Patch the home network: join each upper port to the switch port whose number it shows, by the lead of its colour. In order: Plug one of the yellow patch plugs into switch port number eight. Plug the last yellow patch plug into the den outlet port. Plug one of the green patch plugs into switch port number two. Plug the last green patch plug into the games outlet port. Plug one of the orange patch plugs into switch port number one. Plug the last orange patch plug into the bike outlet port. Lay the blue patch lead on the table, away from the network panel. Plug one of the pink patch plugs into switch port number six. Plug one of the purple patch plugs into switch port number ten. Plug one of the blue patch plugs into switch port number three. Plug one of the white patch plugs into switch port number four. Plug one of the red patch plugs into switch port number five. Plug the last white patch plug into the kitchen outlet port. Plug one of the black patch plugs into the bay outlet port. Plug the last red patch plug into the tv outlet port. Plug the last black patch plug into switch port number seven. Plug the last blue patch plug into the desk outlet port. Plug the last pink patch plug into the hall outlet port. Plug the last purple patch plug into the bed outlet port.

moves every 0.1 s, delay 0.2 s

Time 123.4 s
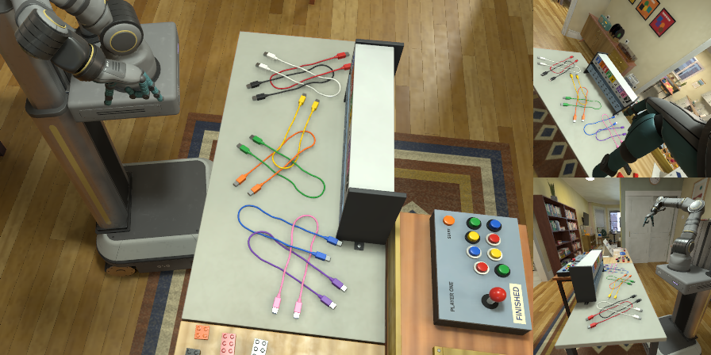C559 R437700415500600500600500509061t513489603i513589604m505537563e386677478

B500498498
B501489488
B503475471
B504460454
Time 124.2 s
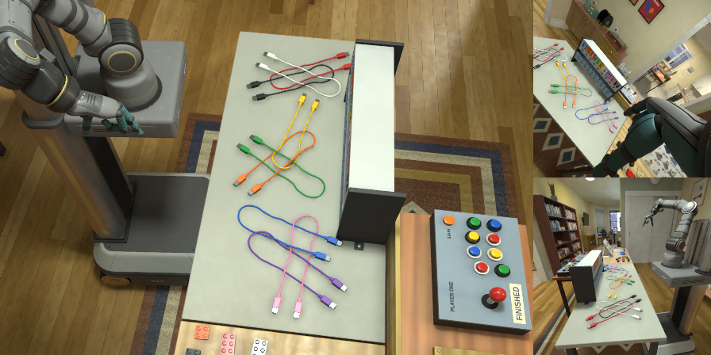C559 R426700389500600500600500493061t513489603i513589604m505537563e386677461

hold
hold
hold
hold
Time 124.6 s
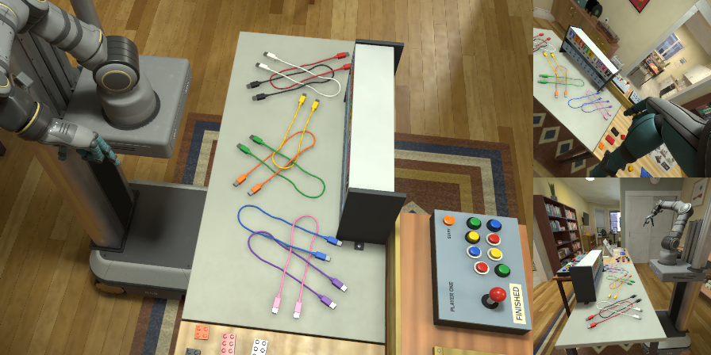C559 R421700382500600500599500488061t513489603i513589604m505537563e385677455

hold
hold
hold
R502501500
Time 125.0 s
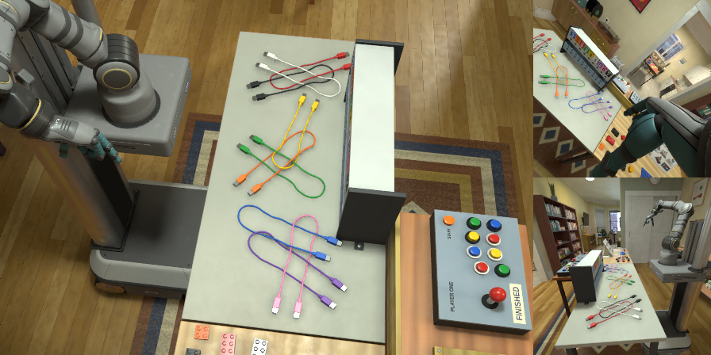C559 R421700382500600500599500488061t513489603i513589604m505537563e385677455

R506500500499501501500
R515498499498503502500
R527496499497507503500e503496508
R542495499495510504500e508494510
R558495500493513505500e513492513
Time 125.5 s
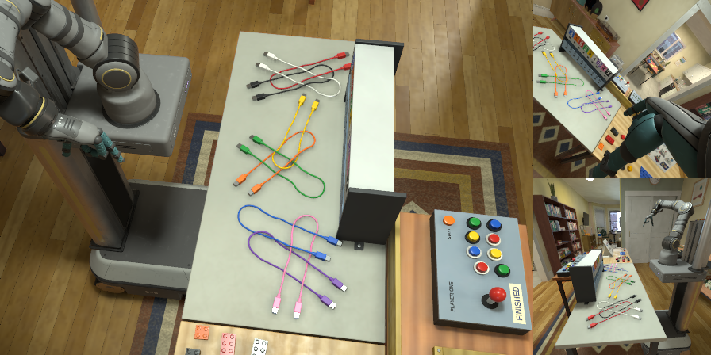C559 R425699382499600498599501485061t513489603i513589604m505537563e387676456

R573498502492515505500e519489515
R587504506490516504500e525488516
R600513510490517502500
R611526517489516499500
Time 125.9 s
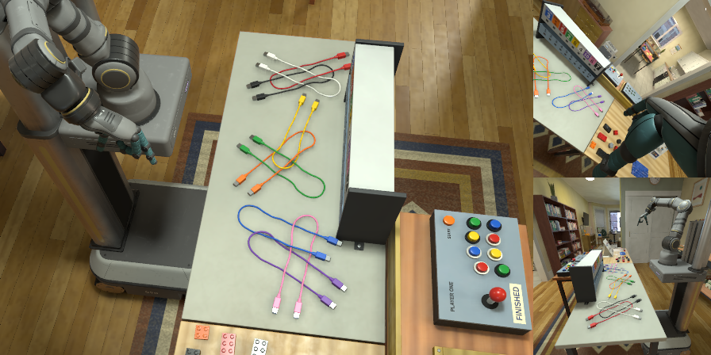C559 R445698382492599491595505470061t513489603i513589604m505537563e395672459

R619542526490514497500
R622560537493511494500e538493513
R619578549497508491500e541496510
R610595563502504488500
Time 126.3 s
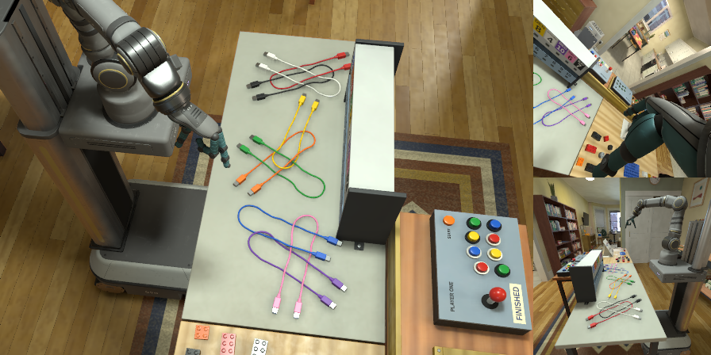C559 R481708389490598481589500454061t513489603i513589604m505537563e411668463

R597609577508501486500
R581617591515497484500e538505497
R563618602521494483500e538508493
R542611609526492483500e535511488
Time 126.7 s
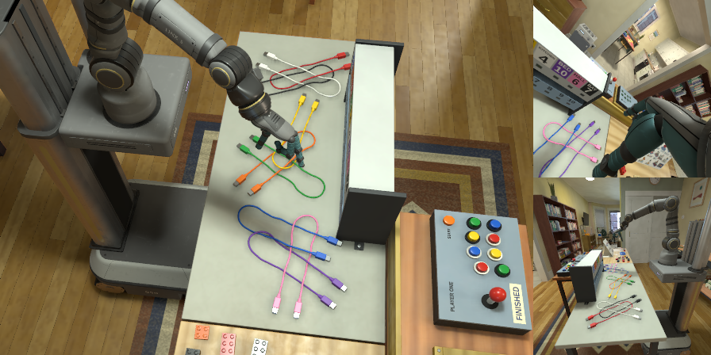C559 R514740411503599487587491451061t513489603i513589604m505537563e429669464

R524597614531491484500e531512485
R508578617535491485500e526513483
R497558615539492486500e522513481
R488539605539493488500e517512481
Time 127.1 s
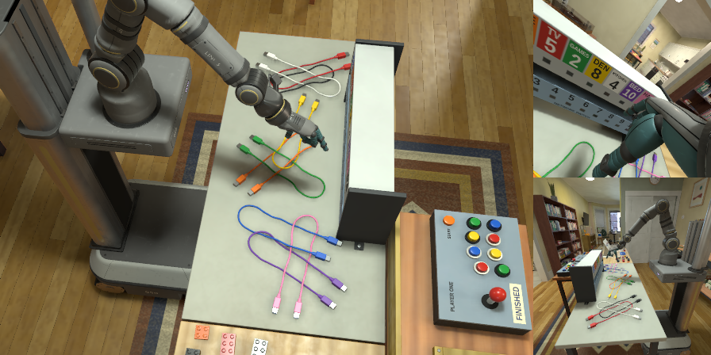C559 R525772446520597517589490455061t513489603i513589604m505537563e443674459

R484523591537494490500
R483511575533495493500
R485503557527496495500
R489500538519498497500
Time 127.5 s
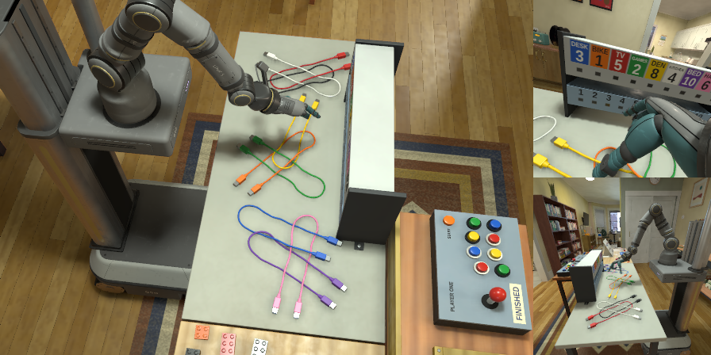C559 R521781478528579554591496458061t513489603i513589604m505537563e450679453

R494499521511499498500
hold
hold
hold
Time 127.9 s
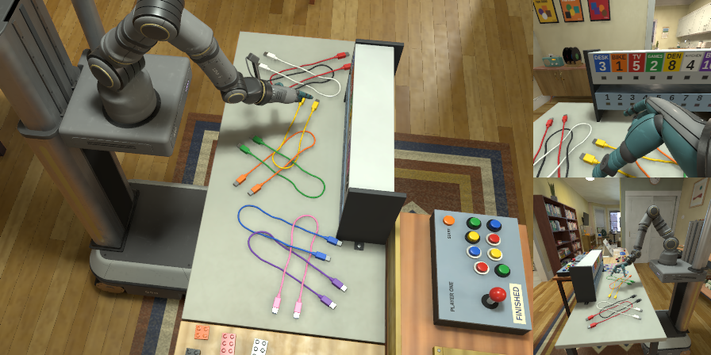C559 R518780488529569566591500460061t513489603i513589604m505537563e452681451

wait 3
R503503500
hold
R503503499
hold
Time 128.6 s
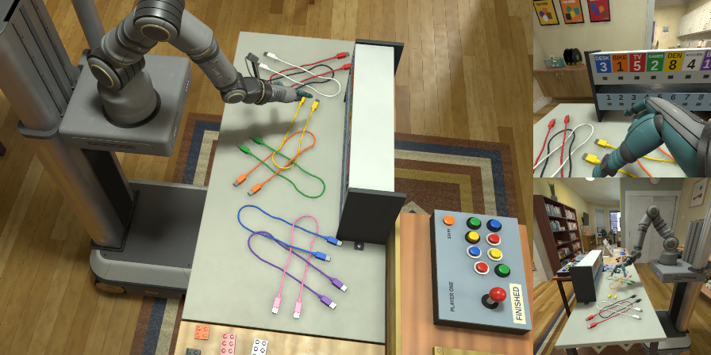C559 R518780488529568567592500460061t513489603i513589604m505537563e452681451

hold
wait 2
R505506500t500505501i500495501
R510511499t500511501i499490501
R519521498t500512501i500488501
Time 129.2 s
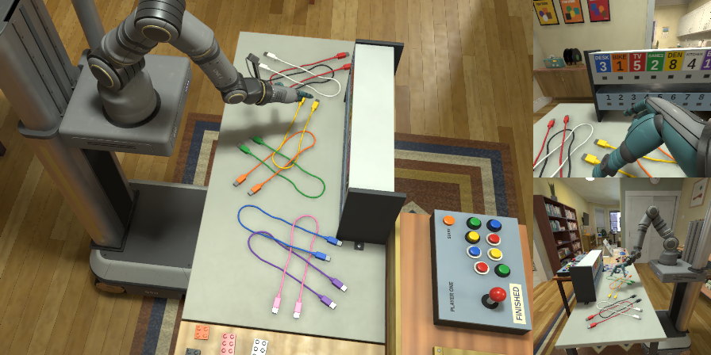C559 R519781488529568567592500460059t513490603i513588604m505537563e453682451

R527529497t500513500i500487500
R530537496t500512500i500487500
R529541496t500512500i500487500
R523538497t500513500i500488500
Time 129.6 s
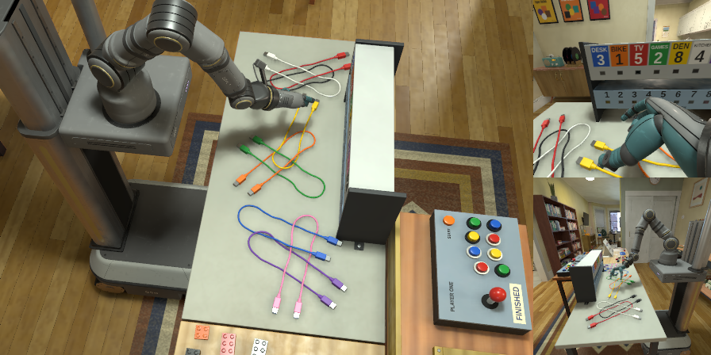C559 R525788488529568567592500460036t513505604i513572605m505537563e460689448

R515533498t500504500i500496500
R508524499t501514498i501487498m500500498
R504516499500500500500t500499500i500497500m500500499
R502509499t500503500
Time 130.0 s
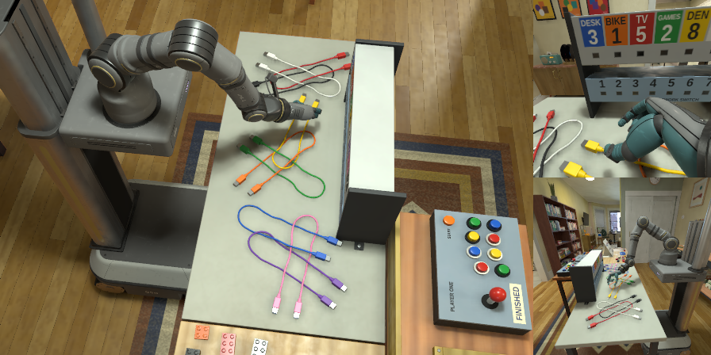C559 R531799487529568567592500460020t513516604i513561605m505537562e468700446

Rt500507499i500493499
Rt500501500i500502500m500500501
hold
Ri499505501
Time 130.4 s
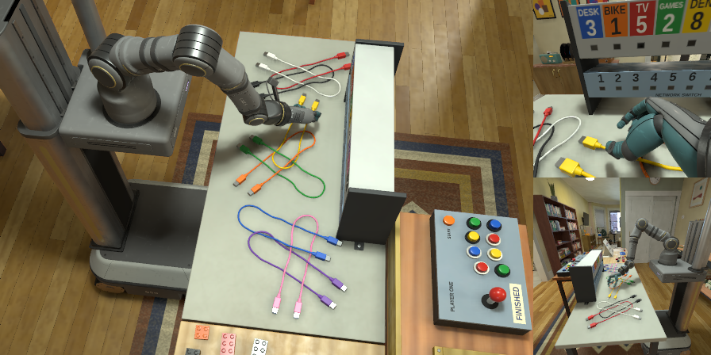C559 R531801487529568567592500460012t513522604i513556605m505537562e469701446

hold
hold
R503505504t500501500i500499500
R505509510t500507499i501493499m500500499
R508515520t500502500i500497500m499500500
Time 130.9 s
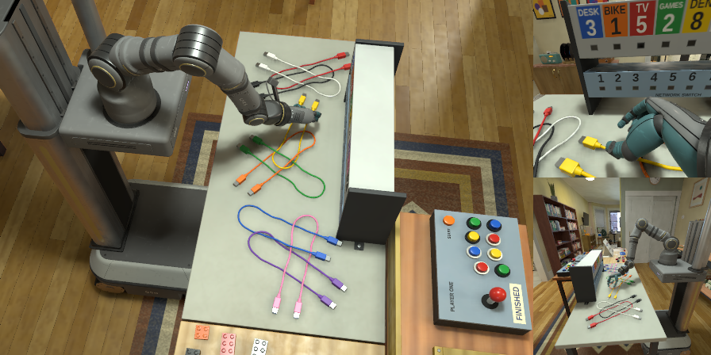C559 R531801487529568567592500460016t513519604i512560605m505537562e469701446

R510519527t500506499i501494499m500500499
R510521527t501512497i502488496m500500498
R509521523t500499500i500501500m500500501
R507518516t500496501m500500501
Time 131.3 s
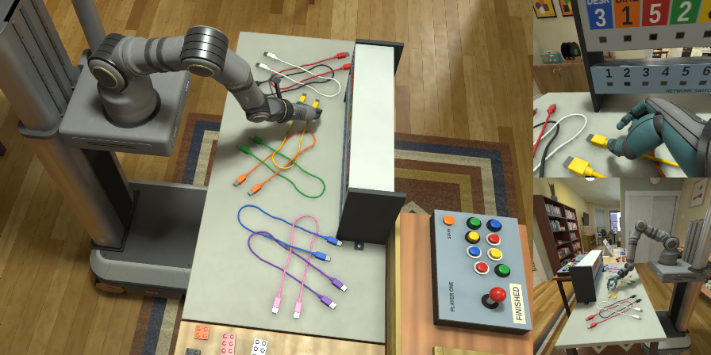C559 R534806494529568567592500460006t513526603i514552604m505537561e473706450

R505514510t499493502
hold
hold
hold
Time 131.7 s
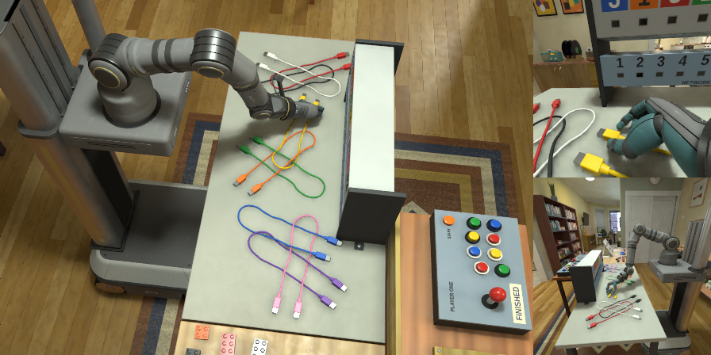C559 R535810499529568567592500460011t513523604i513556605m505537562e476711453

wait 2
R501504499
R501505499
R502507499
R502507500
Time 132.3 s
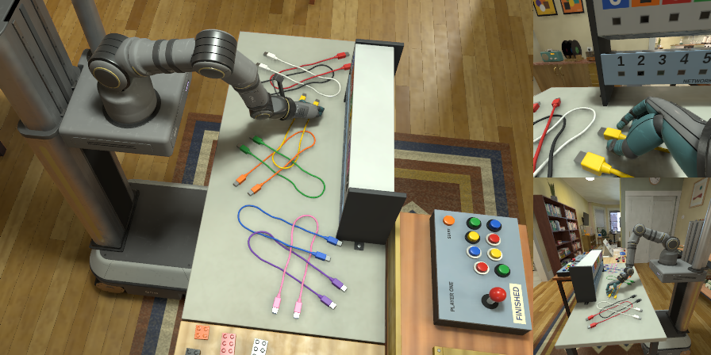C559 R535811499529568567592500460012t513522605i513556605m505537562e476711453

R502507500
R501506500
R501501500
hold
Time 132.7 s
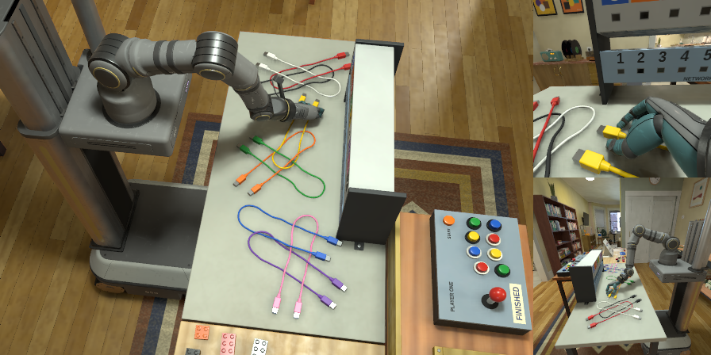C559 R535812499529568567592500460012t514522604i513556605m505537562e476712453

Ri499501500
Rt498499500
hold
hold
R501502500
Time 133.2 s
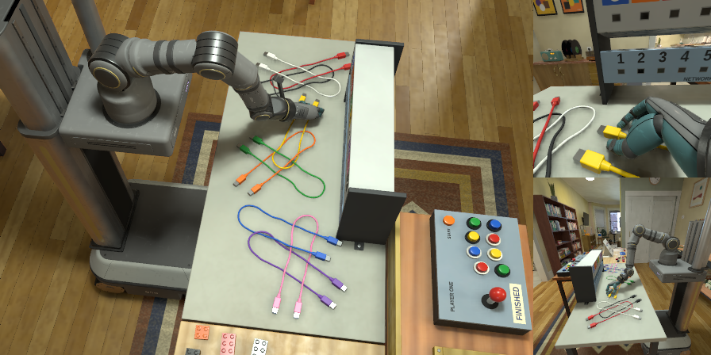C559 R535811499529568567592500460012t513522604i513557605m505537562e476712453

R501502501t499502500i500498500
Rt500505500i500496500
Ri500496500
Rt500505500i500496500
Rt500504500i501495500
Rt500504500
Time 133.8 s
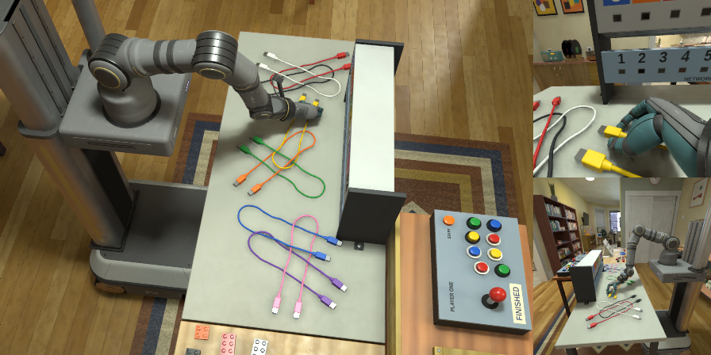C559 R535811499529568567592500460006t513526605i513553605m505537562e476712453

Rt500502499i500498499
Rt500506498i500495498m500500499
Rt500510497i501491497m500500497
Rt500508498i501493498
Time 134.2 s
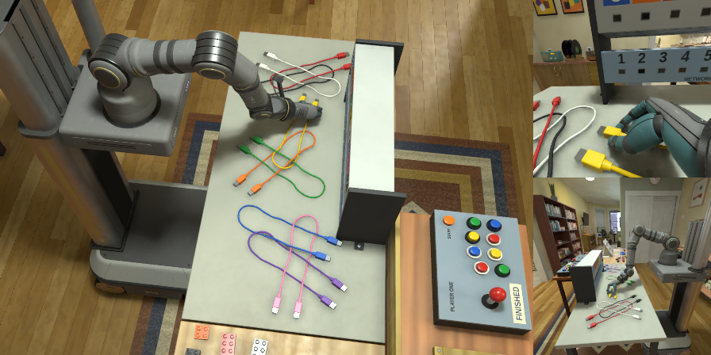C559 R535811499529568567592500460004t513527605i513552605m505537562e476712453

R501500499t500504499i500496499m500500497
R501494499m500500497
R501487499i501496499
R501482500m500500497
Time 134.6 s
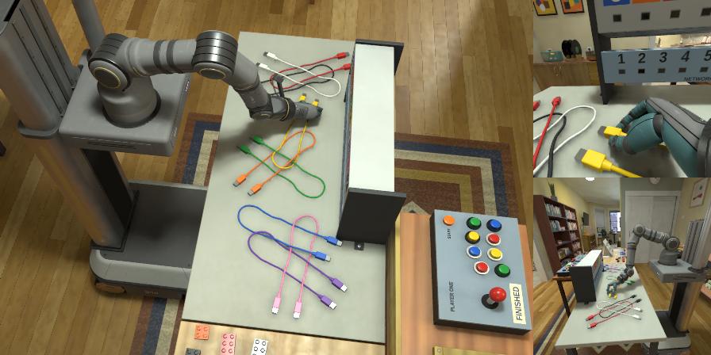C559 R535811499529568567592500460004t513528604i513552605m505537559e476711453

R502480500
R502486500
hold
hold
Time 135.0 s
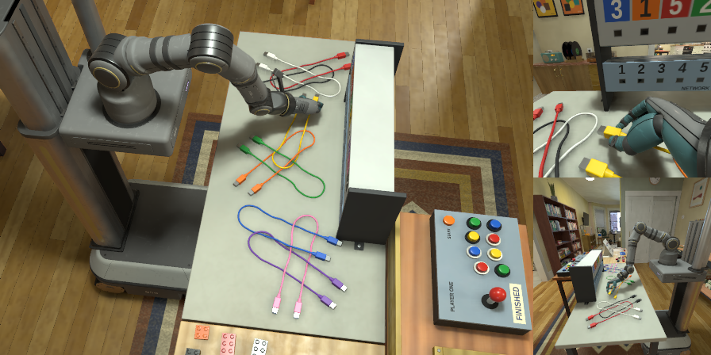C559 R535805499529568567592500460004t513528604i513552605m505537556e474706453

hold
hold
R501496497500501500500
R500491493500503500500
R497486481500510500500
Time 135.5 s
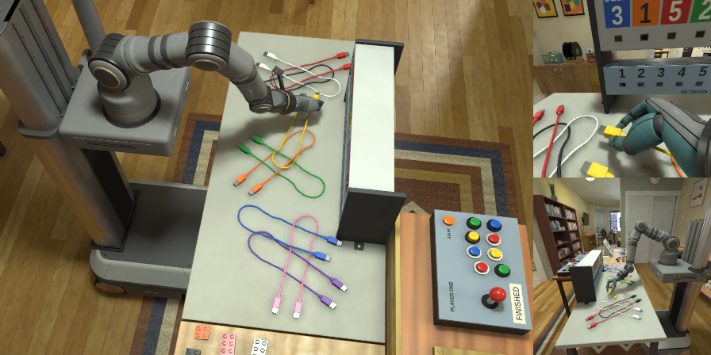C559 R535804499529568567592500460004t513528604i513552605m505537556e473705453

R494484468500517500500
R491486453499525501500
R490490442499530501500
R490493436499534501500t501506498i500495498
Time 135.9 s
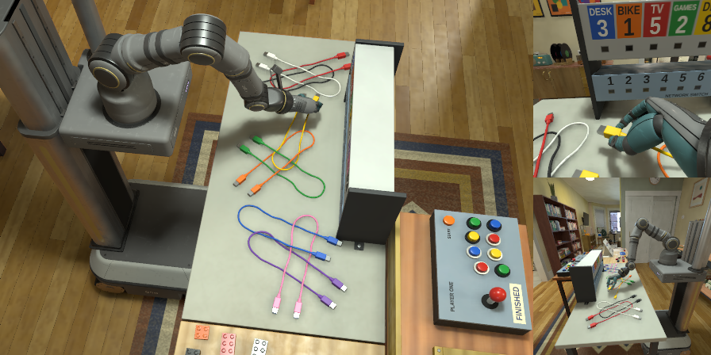C559 R533798491539568562584500446004t513528604i513552605m505537556e470699453

R491494433499535501500t502507498i501494498m500500499
R491494432499536501500t502508498i501492498
R492495432499536501500t501509497m500501498
R492495433499536501500t500510497i501490497
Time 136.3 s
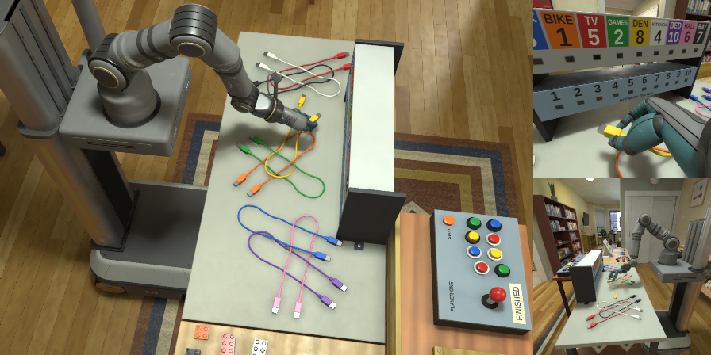C559 R530795467560569540555500416003t514528604i513552605m505537555e466694453

R493495434499535501500m500501498
R495495434499535502500
R499495435500535502500t500510497
R507495441500532501500
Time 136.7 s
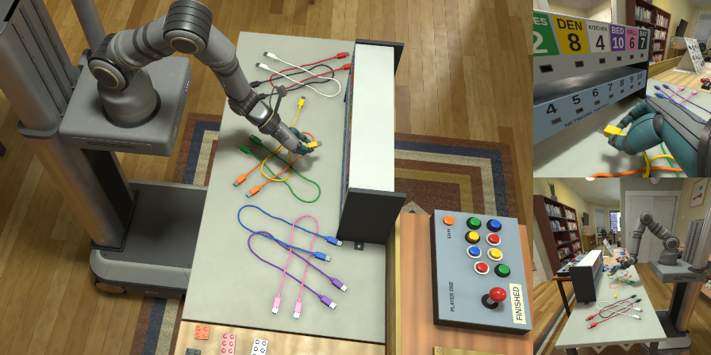C559 R528794447569570517524500403004t514529604i513551605m505538553e464691453

R514496450500527501500
R520498464500519501500
R523500478t499507498i501493498
R521501489t499504499i501496499m500499501
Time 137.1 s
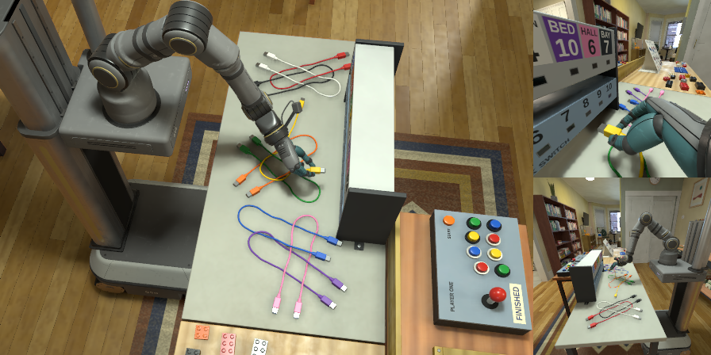C559 R531792430570571495493500400004t514529604i513551605m505538553e465693452

R516501495500502500500m500499502
R510502498
R506501499m500500502
hold
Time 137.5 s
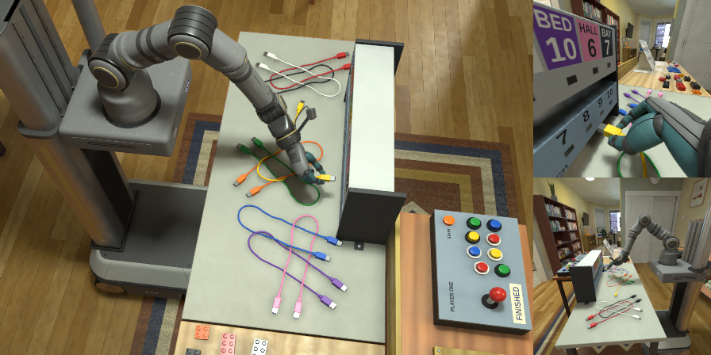C559 R536792427570571492488500401004t514528604i513552605m505537554e467695452

hold
R502502499
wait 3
R502501501500499502500
R502501503500499504500
R502501504500498505500
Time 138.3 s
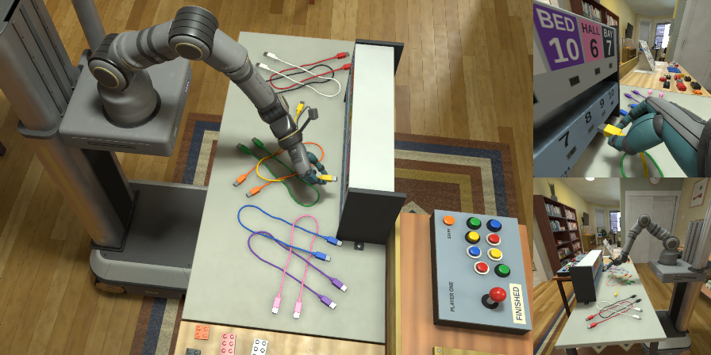C559 R536792427569571492488500401004t514528604i513552605m505537555e467695452

R503501504500498505500
R503501503500499504500
hold
hold
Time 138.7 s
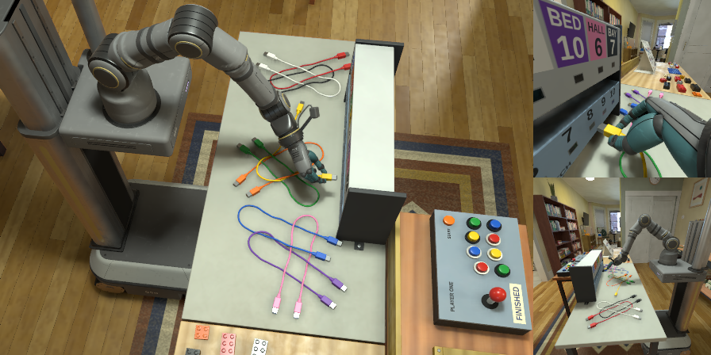C559 R536791428566575493490500400004t514528604i513552605m505537555e467694452

hold
hold
R506502498
R510503498
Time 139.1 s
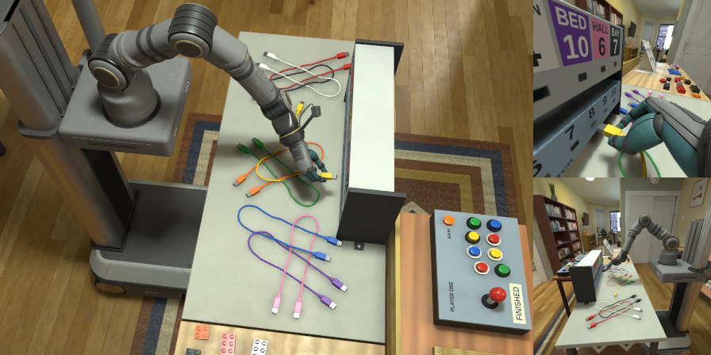C559 R536791428565576493490500400004t514528604i513552605m505537555e467694453

R512503498
R512503498
R511502498
R510502498
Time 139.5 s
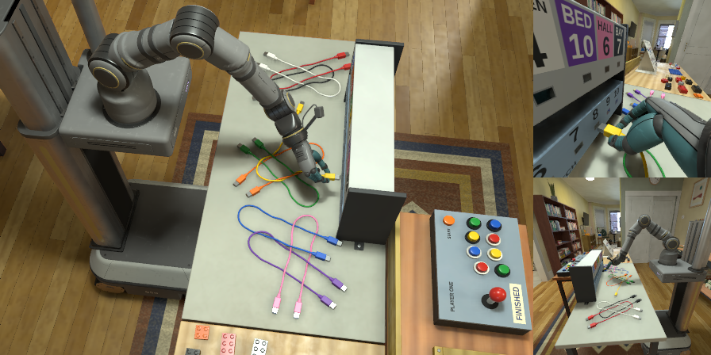C559 R539792428565576493490500400004t514528604i513552605m505537555e468696453

R508501499
hold
Rt500505498i500494498
Rt501506498i501493498
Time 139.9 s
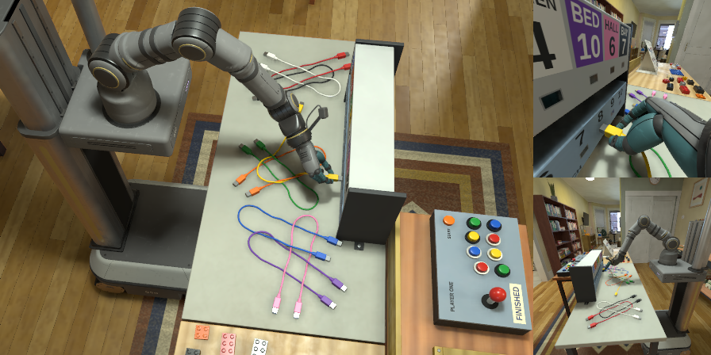C559 R541792428565576493490500400004t513528604i513552605m505537555e468697453

Rt501508498i501492498m500500499
Rt501509497i501491497m500500498
R504502500500501500500t502517494i503483493m500500499
R506501500500505500500t504527487i506473486
R508501501500507500500t505531484i507470483
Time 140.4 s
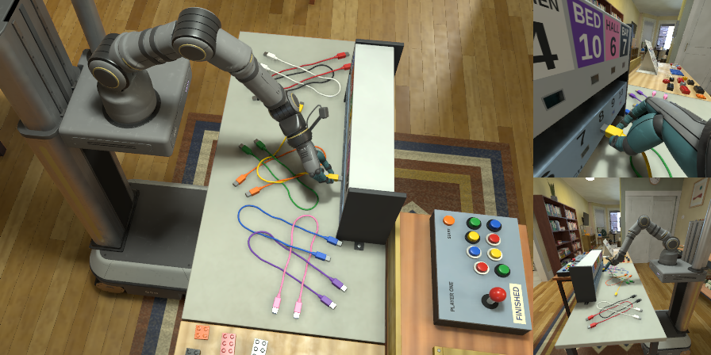C559 R541792428565576493490500401003t512529604i513551605m505537554e468697453

R509501501500508500500t505531484m500500499
R510502501500508500500
R510502501500508500500
R511501501500508500500
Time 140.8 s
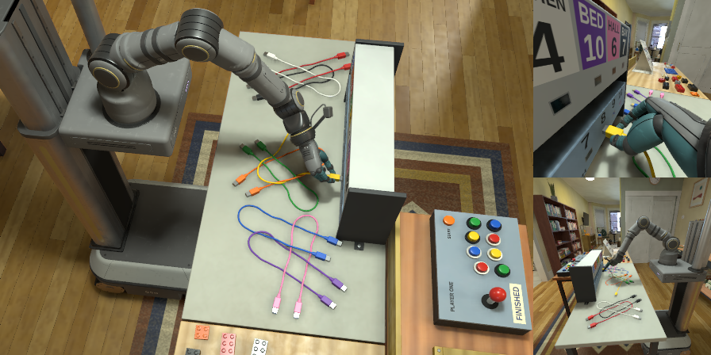C559 R542792428564576488482499402002t512530604i513551605m506537554e470699454

R512501501500507500500
R513501501500506500500
R514502501500505500500
R515502501
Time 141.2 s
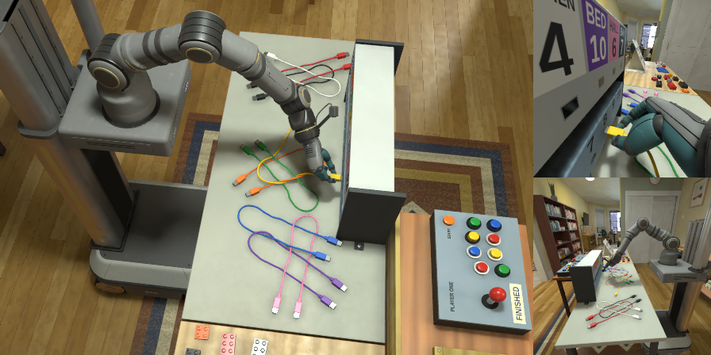C559 R543791428563576482473499404001t509531603i513551605m506537553e471701454

R516502501
R516502501
R513502502
hold
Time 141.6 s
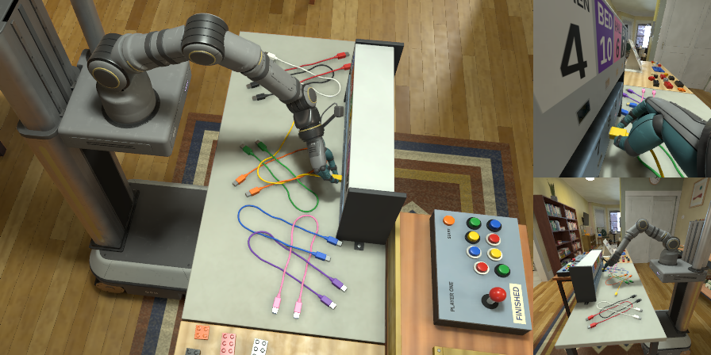C559 R545792427562576480470499405000t506533602i513552605m506537553e473703455

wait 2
R504502502t508521491i505474489
R500502503t503507498i502491498
R499502503t500499500i500500499
R499502502t500498500i500500499
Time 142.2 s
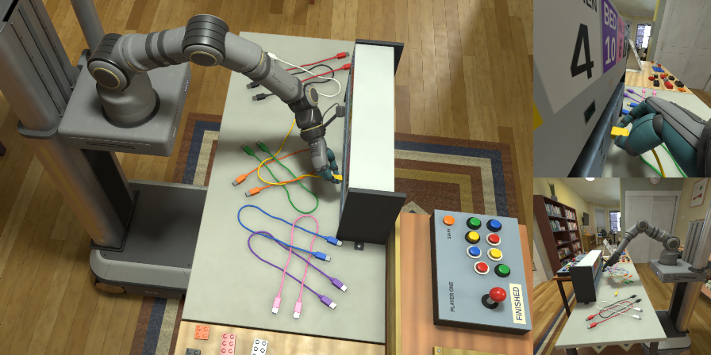C559 R545791428562576480470499405000t506534602i513554606m506537553e473703455

Rt500497500i500500499
R500500501t500497500i500500499
R498497502t501492501i500503500m500500501
R495494503t503490502i500505500m500499505
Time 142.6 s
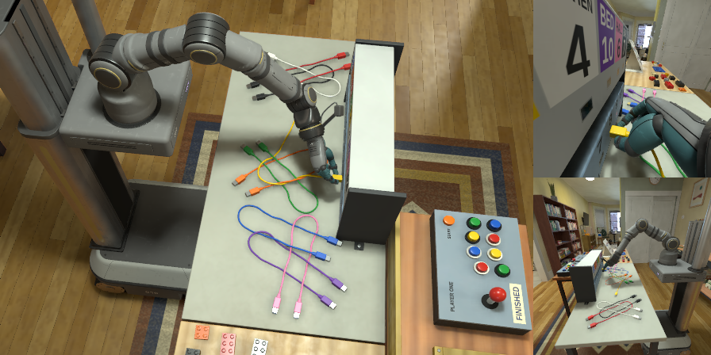C559 R545791428562576481471499404003t506531602i513557605m506537553e472702455

R488488506500499500500t505491502m500500505
R480484509500496500500t505494502m500500505
R468486517500489500500i500499500m500500505
R459492525500482499500t502498500i500498500e466458504
